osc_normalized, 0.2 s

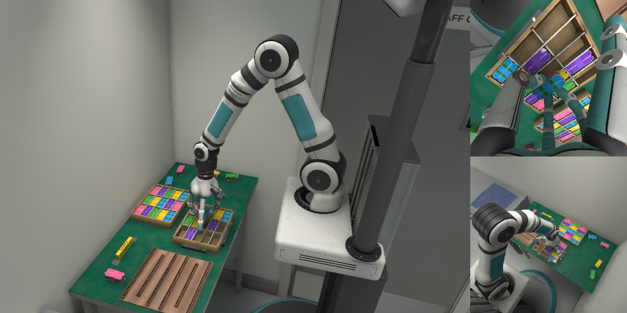R 447 -63 75, 1 7 -100, 99 -13 1, 28, tips 0 -21 147, 108 -35 134, 13 18 147, -13 18 147, -107 -35 134. Base. Camera 144 918 917, 17 -84 -51, -97 -22 4

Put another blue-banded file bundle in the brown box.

[-0.028, 0.040, -0.058, 0.005, 0.009, 0.088, 0.70, 0.000, 0.000, 0.000, 0.000, 0.000, 0.000, 0.000, 0.000, 0.000, 0.000, 0.000, 0.000, 0.000, 0.000, 0.000, 0.000, 0.000, 0.000]
